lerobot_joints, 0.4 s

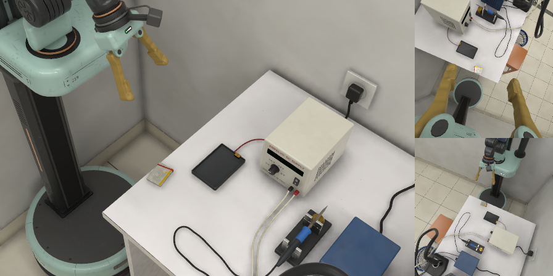R joints 0 -15 133 8 35 -16, 326 19 326, 45 8 -89, 18 -98 0, 100. Torso joints 764. Camera 874 -461 1050, -39 49 -78, 75 66 4
{"j1.pos": -0.1, "j2.pos": -14.8, "j3.pos": 132.7, "j4.pos": 8.0, "j5.pos": 35.5, "j6.pos": -15.9, "grip.pos": 100, "t1.pos": 764.1}

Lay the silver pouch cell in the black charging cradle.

{"j1.pos": -0.2, "j2.pos": -15.1, "j3.pos": 131.8, "j4.pos": 7.6, "j5.pos": 36.7, "j6.pos": -15.5, "grip.pos": 100, "t1.pos": 740.1}
